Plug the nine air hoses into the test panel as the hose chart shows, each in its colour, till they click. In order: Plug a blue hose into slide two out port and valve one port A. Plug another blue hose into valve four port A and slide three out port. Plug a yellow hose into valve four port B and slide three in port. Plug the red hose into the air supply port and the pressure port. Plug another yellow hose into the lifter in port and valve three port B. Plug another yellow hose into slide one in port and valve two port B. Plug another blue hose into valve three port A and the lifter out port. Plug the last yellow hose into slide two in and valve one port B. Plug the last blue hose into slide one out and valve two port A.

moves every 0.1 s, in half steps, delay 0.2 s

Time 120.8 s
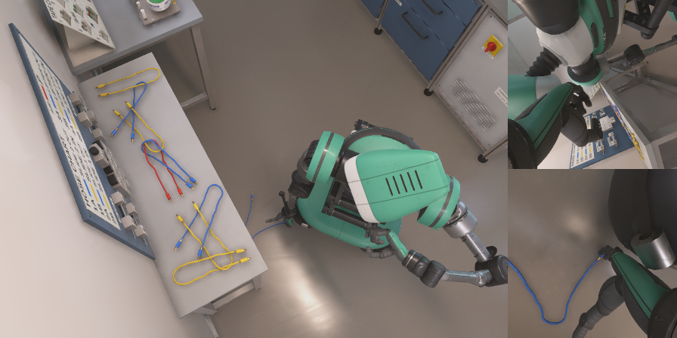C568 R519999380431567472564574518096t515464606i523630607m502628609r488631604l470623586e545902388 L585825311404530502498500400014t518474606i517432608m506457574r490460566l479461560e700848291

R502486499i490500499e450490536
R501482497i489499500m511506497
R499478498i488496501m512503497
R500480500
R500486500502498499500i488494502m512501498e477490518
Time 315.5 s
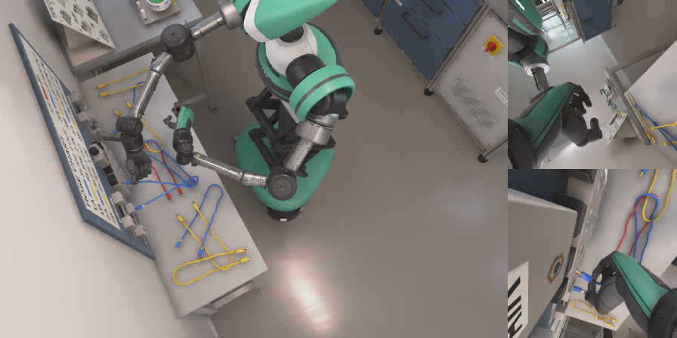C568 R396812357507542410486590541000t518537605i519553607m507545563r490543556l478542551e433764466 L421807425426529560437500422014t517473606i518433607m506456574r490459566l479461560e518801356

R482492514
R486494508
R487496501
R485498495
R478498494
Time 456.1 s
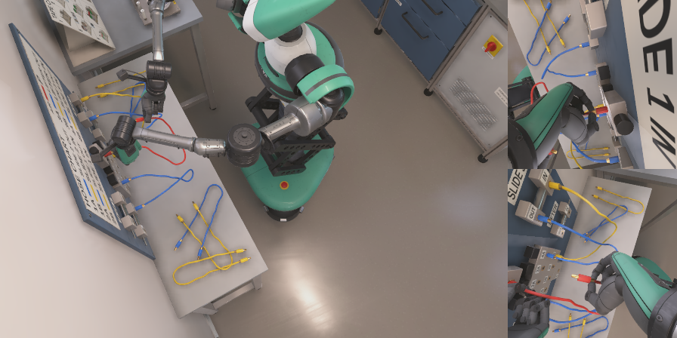C568 R406790405485567428464564567000t518537605i519552607m506545562r490543556l478542551e426737505 L383787378430557543460419543000t517462606i519447608m507456563r490458556l478458551e490743362

R562546535496504495500 Lt501503500i499494498m499501509r500502508l501502506
R582560546493504494500 L503498503498500501500t501508500i499489499m500501506r500502506l501502507
R593570553492506492500 L506498504t501510501i498489499m500500506r500501504
R596576554492506490500 L506498504t500507501m500500502r500500503l500501503
R576582533492506490500e499532518 L514492498t500502500i500498500m500500504
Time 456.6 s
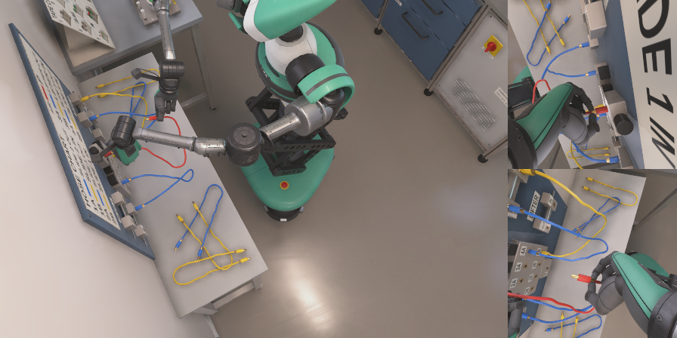C568 R420800412485565426468568566000t518537605i519552607m506545562r490543556l478542551e426742513 L383787378430557543461419544004t518467606i518439607m506457570r490459562l479460557e490743362

R543592504491508489500 L528480489r500500502e527480471
R500586468493506488500 L546468485
R461570442494506490500 L565464495
R435550425495504493500 L583462507t499503500i499498500r500500501
R425544423496504495500 L599460515499504498500
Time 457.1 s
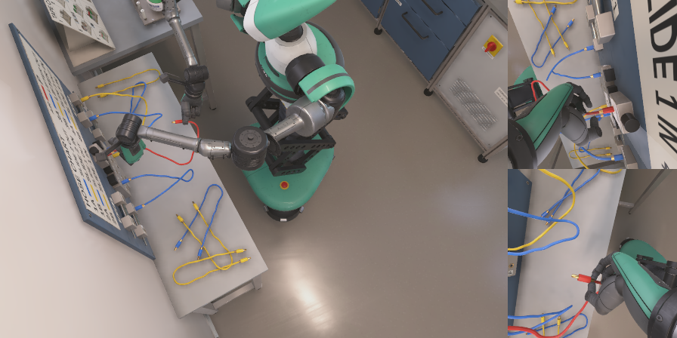C568 R431820414486561422478575562000t518537605i519552607m506545562r490543556l478542551e424752510 L390782377430557543461419544010t518471606i518435607m507457575r490459565l479461559e498739354

R422542422496502495500e498524432 L611464522499508498500
R422542422494504496500 L616470524498514496500t500501500
R422542420494504496500 L617478526496518495500
R422542420494504496500 L617482526496522495500
R423538424496502495500 L613486527496522495500e573492472
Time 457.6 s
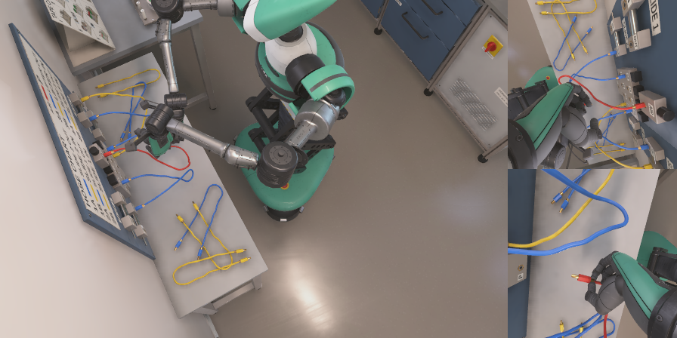C568 R412832394486558420484578560000t518537605i519552607m506545562r490543556l478542551e424760494 L415774381433558546463420547014t517474606i517433607m507457575r490459566l479461559e518734341

R431534431497502497500 L606486526496520495500
R438524443497502497500 L591488521496518495500
R446516457497502499500 L570492517498514494500
R459506474498502501500 L543494510498510496500
R478502489 L518498508
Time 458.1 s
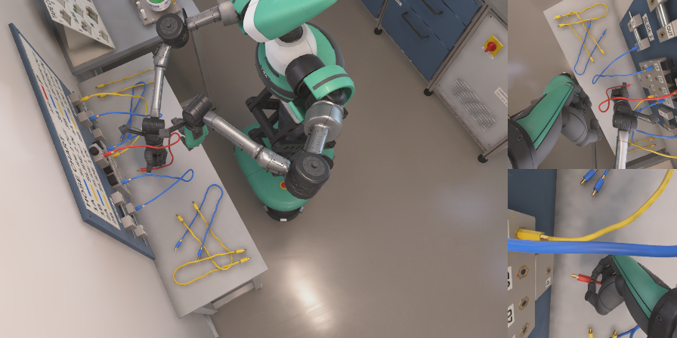C568 R395842378487557419488581558000t518537605i519552607m506545562r490543556l478542551e429768476 L441771387442562554469423556014t517474606i517433607m507457575r490459566l479461559e534734335

hold
hold
L500498500
hold
hold
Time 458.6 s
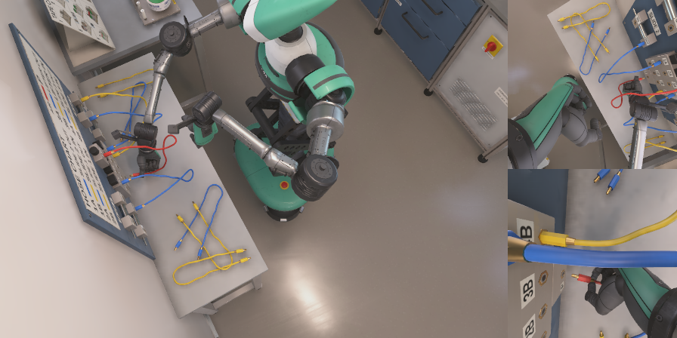C568 R391842375486556418488581558000t518537605i519552607m506545562r490543556l478542551e430769474 L445770389445563555470424557014t517474606i517433607m507457575r490459566l479461559e535734335

hold
R502496499 L500498500
hold
hold
hold
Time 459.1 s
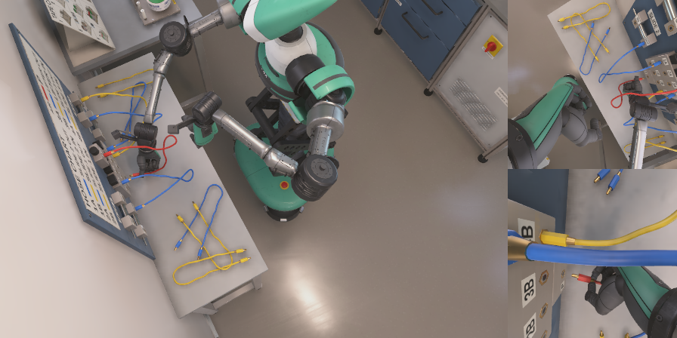C568 R391842375486556418488581558000t518537605i519552607m506545562r490543556l478542551e430769474 L445770388445563555470424557014t517474606i517433607m507457575r490459566l479461559e535734335

R490498496
R479498491501500497500
R478498489
R484500493
R490500496
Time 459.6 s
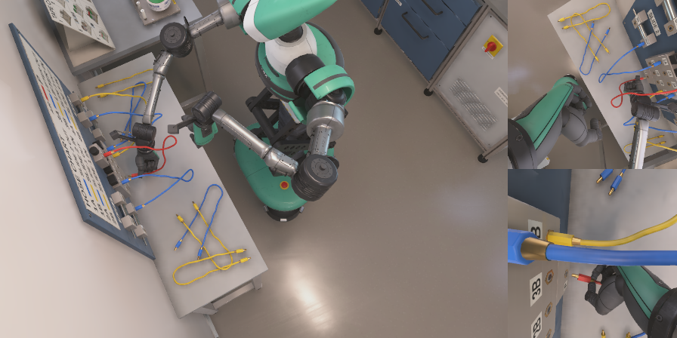C568 R388842374487557419489581558000t518537605i519552607m506545562r490543556l478542551e431770471 L445770388445563555470424557014t517474606i517433607m507457575r490459566l479461559e535734335

R492498497
R491496499
R489492505
R487492510
R487490510
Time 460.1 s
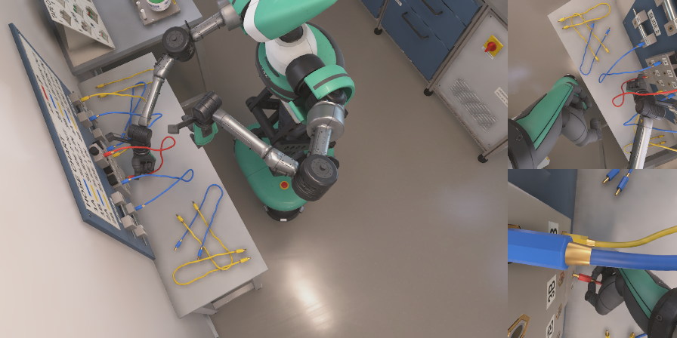C568 R387841373487557419489581558000t518537605i519552607m506545562r490543556l478542551e432770469 L445770388445563555470424557014t517474606i517433607m507457575r490459566l479461559e535734335

R487490510
R486488508
R484492504
R485494500
R485498495
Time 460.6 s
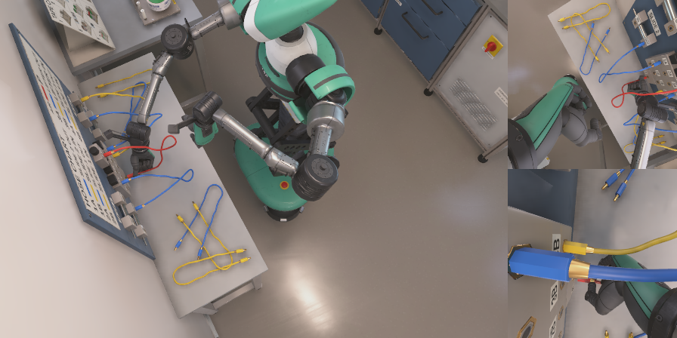C568 R386840375487557419489581558000t518537605i519552607m506545562r490543556l478542551e431769471 L445770389445563555470424557014t517474606i517433607m507457575r490459566l479461559e535734335

R478496494
R473496492
R468494491
R469494493t502521487
hold
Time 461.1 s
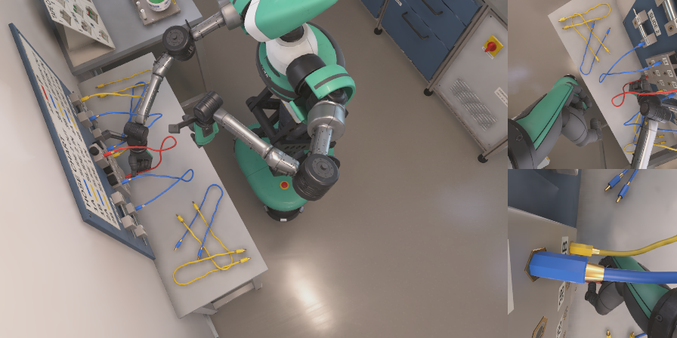C568 R384839374487557419489581558000t518538605i519553607m506545562r490543556l478542551e433770468 L446770389445563555470424557014t517474606i517433607m507457575r490459566l479461559e535734335

hold
hold
R484494502
R492494506
R499494507
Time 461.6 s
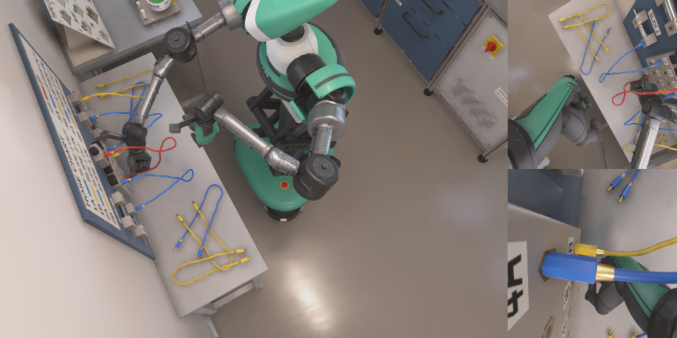C568 R384839374487557419489581558000t518538605i519553607m506545562r490543556l478542551e433770468 L446770389445563555470424557014t517474606i517433607m507457575r490459566l479461559e535734335

R504494509i505479485
R504494509
hold
R502496506
hold
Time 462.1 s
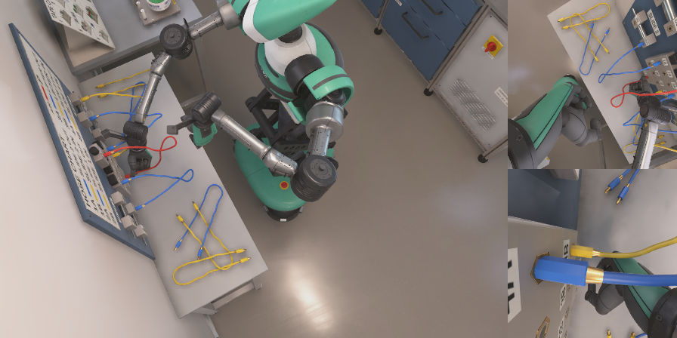C568 R384839375487557419489581558000t518538606i519553607m506545562r490543556l478542551e431769471 L445770388445563555470424557014t517474606i517433607m507457575r490459566l479461559e535734335

hold
R500496500t502519488i504482487m500500501r500500501l500500501
R499496498t501509495i502493494m500499505r500500503l501499503
Rt499497500i499507499m500499509r500498507l501498507
R503496501t499492502i499511500m500500508r500498508l500498505
R504498505t499490503i497512501m500500506r500498507
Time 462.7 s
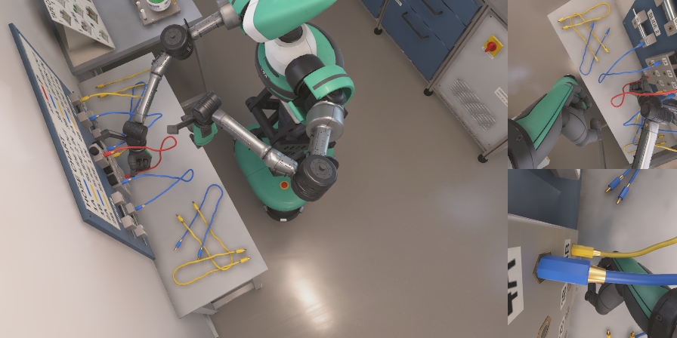C568 R384839375487557419489581558000t519537606i521554607m506544565r490543558l478541553e432769471 L445770388445563555470424557014t517474606i517433607m507457575r490459566l479461559e535734335

R508498508t499493501i497508500m500500504r500498505l500500502
R513484521t500498499i499502500r500500504
R523466534r500500503l501500502
R548454538i500498500
R577452535t500497500i500502500r500500499
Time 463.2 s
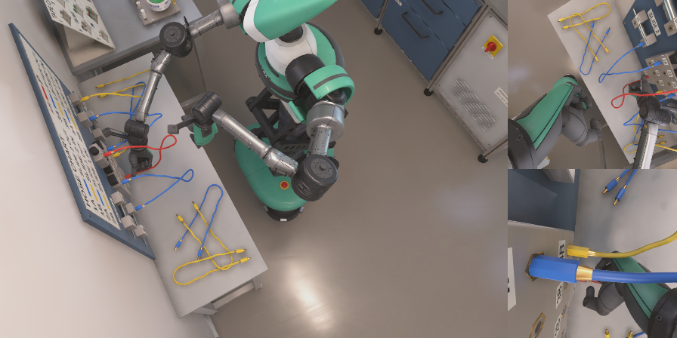C568 R386837377487557419489581558012t517529607i517566607m506544574r490540567l478539558e428766477 L445770388445563555470424557014t517474606i517433607m507457575r490459566l479461559e535734335

R595460541e482458566
R595470556r500500498e486462571
R587484574
R583496585
R592502586
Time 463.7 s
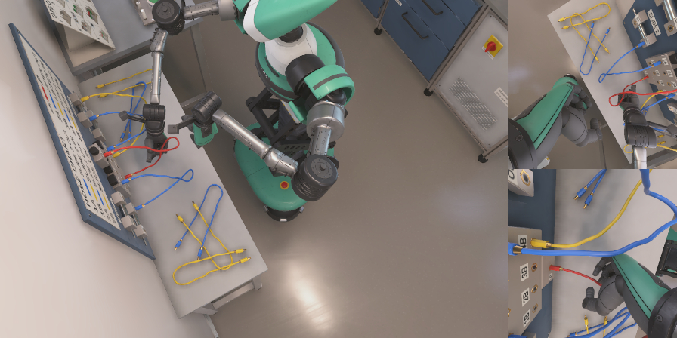C568 R406827389486556419489581558015t517526606i518568608m506544574r490540567l479539559e424757495 L445770388445563555470423557014t517474606i517433607m507457575r490459566l479461559e535734335

R602496575500500494500
R592478560496508476500t499501500e504490563
R572460544494516453500
R554450536491520441500
R545448531489520437500
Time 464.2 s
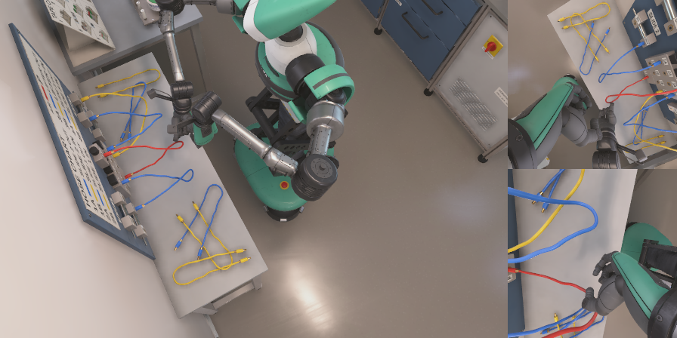C568 R430823408490556418505583556015t517526607i518568608m506544574r490540566l479539559e425755512 L445770388445563555470423557014t517474606i517433607m507457575r490459566l479461559e535734335

R543448530489520437500
R544446527489520437500
R544446518489520437500
R542446507489520437500
R537446489489520437500
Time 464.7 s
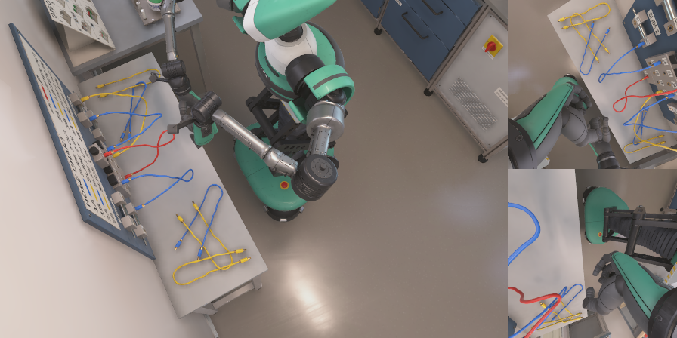C568 R441811415502551414551573545015t517526607i518568608m506544574r490540566l479539559e429757527 L445770389445563555470424557014t517474606i517433607m507457575r490459566l479461559e535734335

R532446478489520437500
R530446468489520435500
R530446464487522436500
R530448464488522440500e500522496
R529452466490520444500e500522496
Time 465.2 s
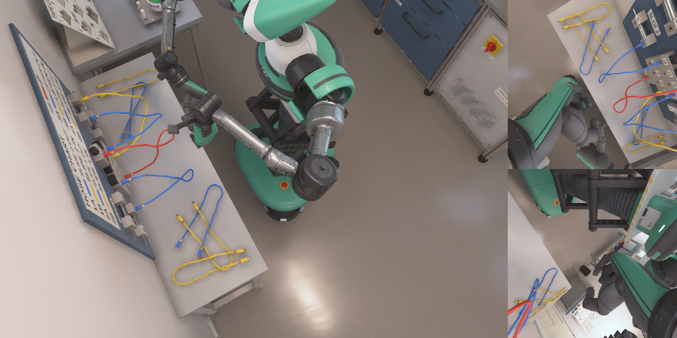C568 R450798411511541409589538527015t517527607i518568608m506544574r490540566l479539559e430762529 L445770388445563555470424557014t517474606i517433607m507457575r490459566l479461559e535734335

R523460473490516454500e502524495
R515470479492512464500e502522495
R508482488494506481500e501512497
Re500504500
hold
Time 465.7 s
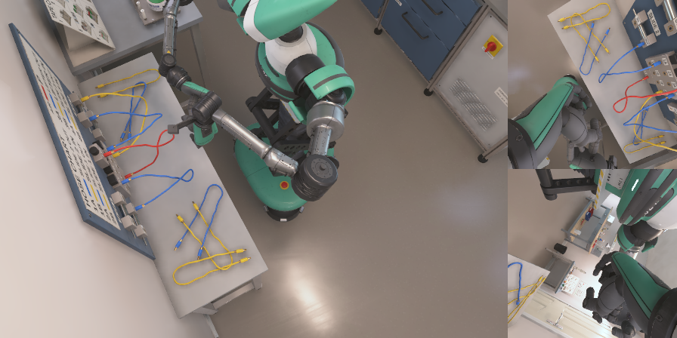C568 R456788404511530405599501512015t517527607i518568608m506544574r490540566l479539559e430767528 L445770388445563555470424557014t517474606i517433607m507457575r490459566l479461559e535734335

hold
B503502500
B510509499
B519518498
B527525497
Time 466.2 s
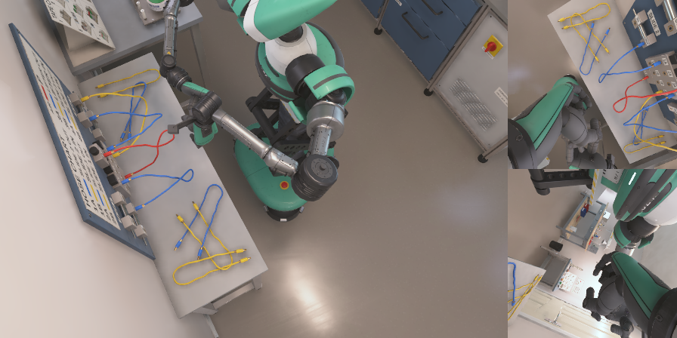C568 R456787404511529405599501512015t517527607i518568608m506544574r490540566l479539559e429767526 L445770388445563555470424557014t517474606i517433607m507457575r490459566l479461559e534734333

B531528497
B530526497
B523520498
B513511499
hold
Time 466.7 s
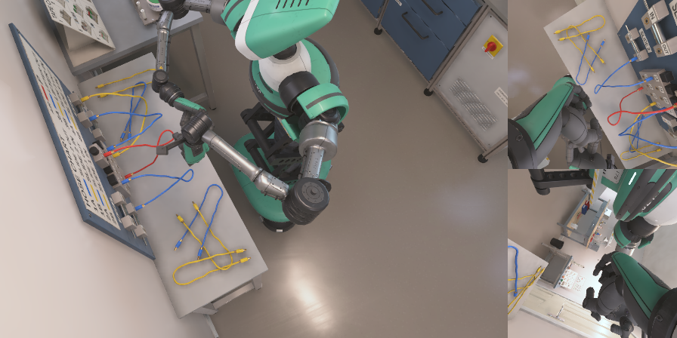C568 R449788384510530405599500511015t517527607i518568608m506544574r490540566l479539559e424767510 L437771369446563556470423557014t517474606i517433607m507457575r490459566l479461559e527734316

hold
hold
hold
hold
hold
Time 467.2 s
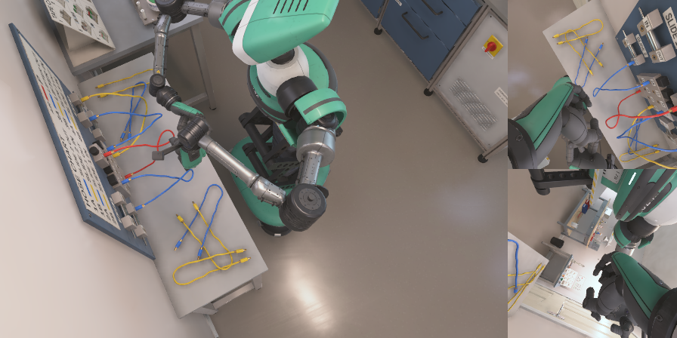C568 R449787385510529405599501511015t517527607i518568608m506544574r490540566l479539559e423767509 L437770370445563556471424558014t517474606i517433607m507457575r490459566l479461559e526734315

hold
hold
hold
R499500498
R499500498 L502504495501496497500t500496500i500503500
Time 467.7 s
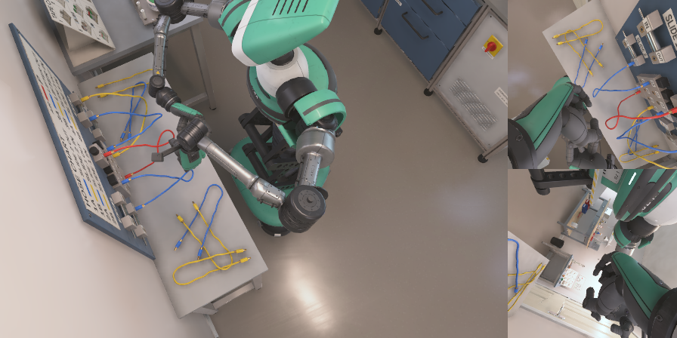C568 R449787385510529405599501511015t517527607i518568608m506544574r490540566l479539559e423767509 L437770369446563556471424557014t517474606i517433607m507457575r490459566l479461559e526734315

L507514486501482491500t500495500i500504500
L516524476500468485500i500504500
L520534466500454478500i500503500
L524542458500446474500
L525546455501442471500t500502500i500501500m500500499
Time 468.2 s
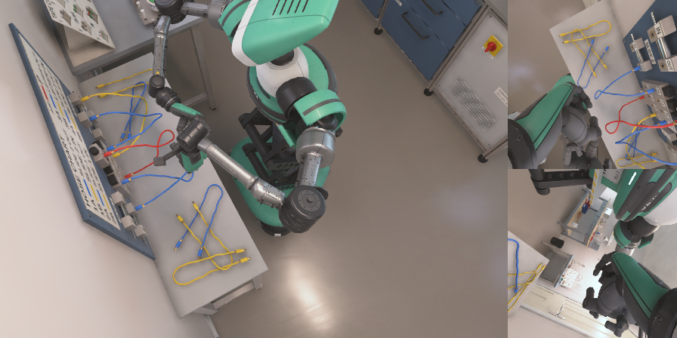C568 R449787385510529405599501511015t517527607i518568608m506544574r490540566l479539559e423767509 L440775364442568545453427550007t517469606i518437607m507457575r490459566l479461559e527734314

L525546455501442471500t501497498i501505498m500500498r500500498l500500499
L525544455501440471500t500499500i500501500m500499500r500501500l501500500e494504500
L525544455501440471500t501497499i501503499m500499500r500500499e494504500
L525546455501442471500t500501501i500498501r500500501e494504500
L525546455501442471500
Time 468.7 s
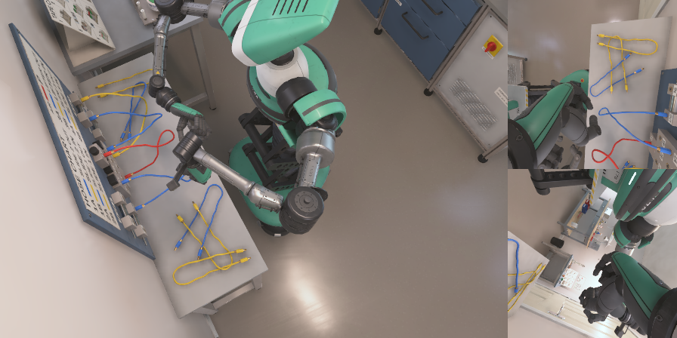C568 R448787384510529405599501511015t517527607i518568608m506544574r490540566l479539559e423767509 L446787352444582516420442515004t517467606i518440607m507456574r490460565l479461559e526736314

L524546453501442471500t500501501i499498501
L524546453501442471500
L524546453501442471500
L524546453501442471500
L521546452501442471500
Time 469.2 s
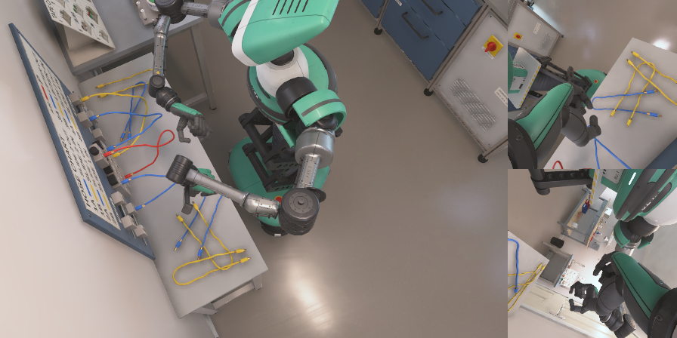C568 R448787384510529405599501511015t517527607i518568608m506544574r490540566l479539559e423767509 L453799339465593494411464470006t518468606i518438608m507456574r490460566l479461559e524739314

L521546452501442471500
L523546451501440471500e493516499
L524546453501440471500
L523546451501442471500
L523548451501444471500
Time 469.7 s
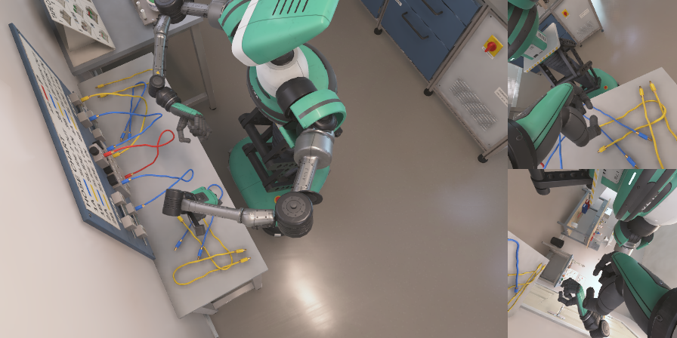C568 R448787384510529405599501511015t517527607i518568608m506544574r490540566l479539559e423767509 L459810328492598485429484432006t518468606i518438608m507456574r490460566l479461559e522744313

L523548451501442471500
L523546451499442472500
L525546451499442472500
L525548451500442474500
L525548451502442473500
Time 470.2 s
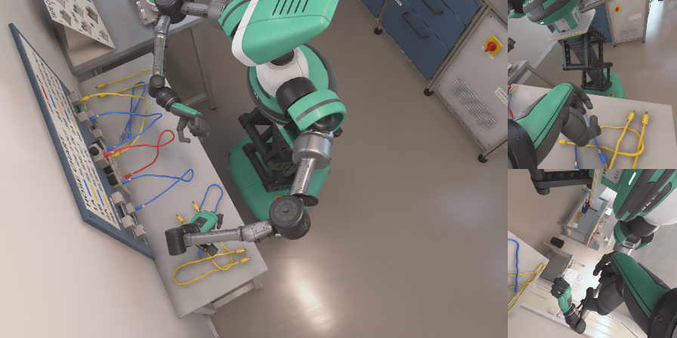C568 R448787384510529405599501511015t517527607i518568608m506544574r490540566l479539559e423767509 L466822316525596490469498405006t518468606i518438608m507456574r490460566l479461559e520751313

L524552453500446474500
L525562461500454478500
L525572472500466485500
L521570487501482491500
L512556497
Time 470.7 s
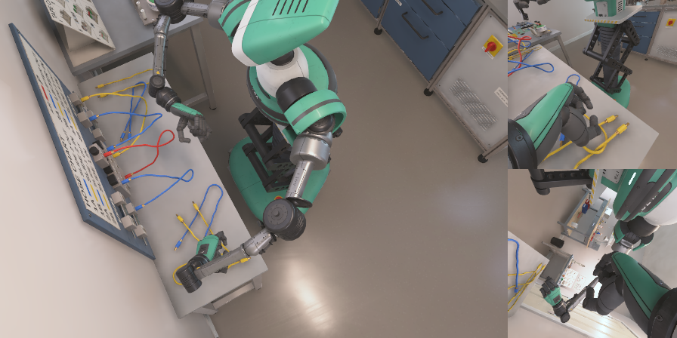C568 R448787384510529405599501511015t517527607i518568608m506544574r490540566l479539559e423767509 L474836306546589507515501401006t518468606i518438608m507456574r490460566l479461559e516762315

L505530502
hold
hold
L508518510498500501500
L516540517
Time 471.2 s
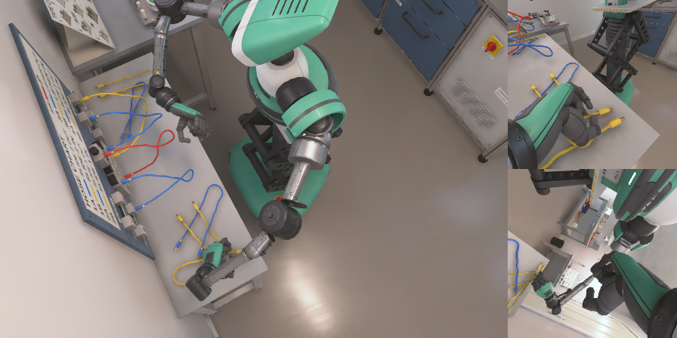C568 R448787384510529405599501511015t517527607i518568608m506544574r490540566l479539559e423767509 L476845305548587510520500402006t518468606i518438608m507456574r490460566l479461559e515767316

L513548516499500503500
L505538507
L500522500
hold
hold
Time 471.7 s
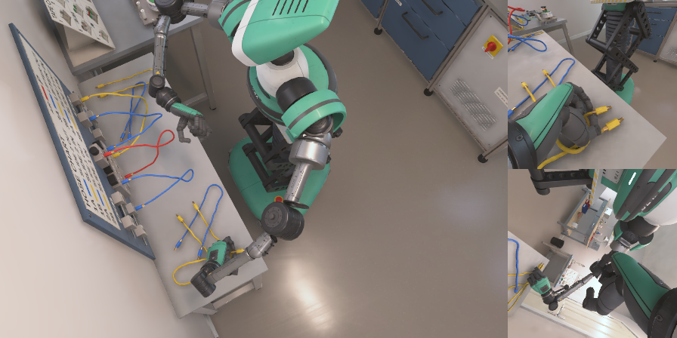C568 R449787385510529405599501511015t517527607i518568608m506544574r490540566l479539559e423767509 L478853307547588509520500402006t518468606i518438608m507456574r490460566l479461559e516770316

Lt498500500
hold
Lm499500501
Lt497499500
Lm499501501
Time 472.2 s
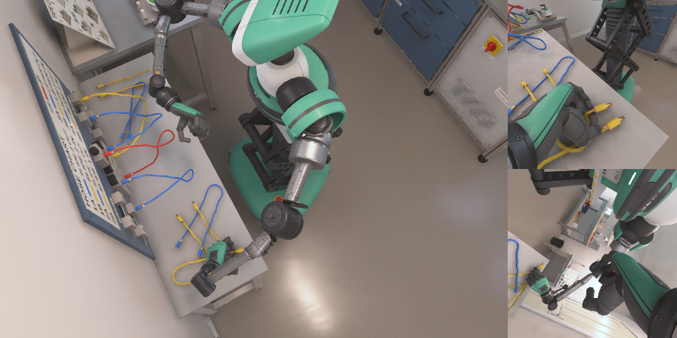C568 R449787385510529405599501511015t517527607i518568608m506544574r490540566l479539559e423767509 L478853307547588508520499402006t519468606i518438608m507456574r490460566l479461559e516770316

Lt499495500i501505500
L503506501
Li500505500
Lt499500500i500505500m501499500
Lt499501500i501505500
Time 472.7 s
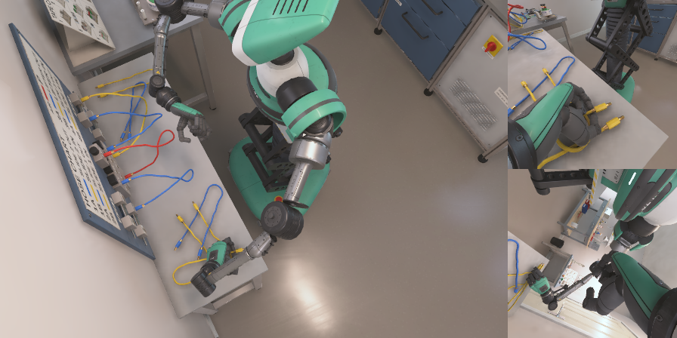C568 R449787385510529405599501511015t517527607i518568608m506544574r490540566l479539559e423767509 L478853307546588508520499402001t519466607i519442608m506457574r490460566l479461559e516769316

Lt499501499i501505499
Li501505499
Lt499494498i500504498
Lt500485493i502511492m500500497r500500497l500500498
Lt502477487i504518486l500500497
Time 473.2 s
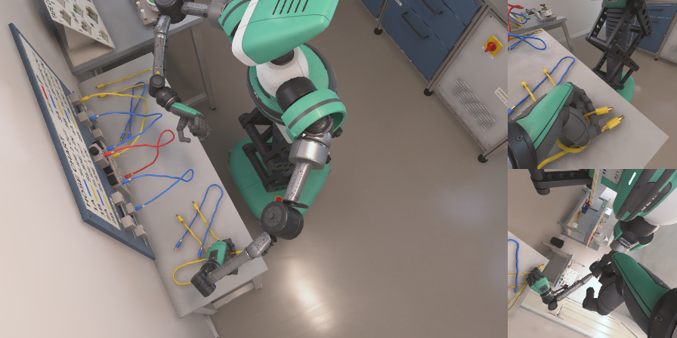C568 R449787385510529405599501511015t517527607i518568608m506544574r490540566l479539559e423767509 L478853307546588508520499402001t519467606i519448608m507456574r490460566l479461559e516770316

Lt502476485i505519484m500500497r500500497
Lt502477486m500500497r500500497l501500497
Li505519485m500500497r500500497
Lm500500497r500500497l501499498
Lm500500497r500500497l500500498
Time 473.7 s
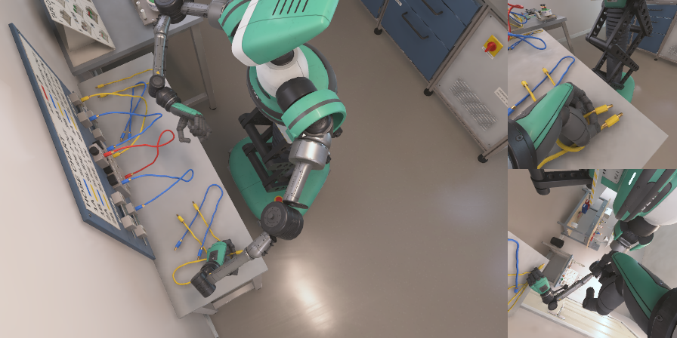C568 R449787385510529405599501511015t517527607i518568608m506544574r490540566l479539559e423767509 L478853307547588508520499402000t519464605i519448607m507456569r490460561l479461555e516770316

Lm500500497l500500498
Lm500500497r500499497l500499498
Lm500500497
Ll500499499
Lm500499498r499499499l500499499
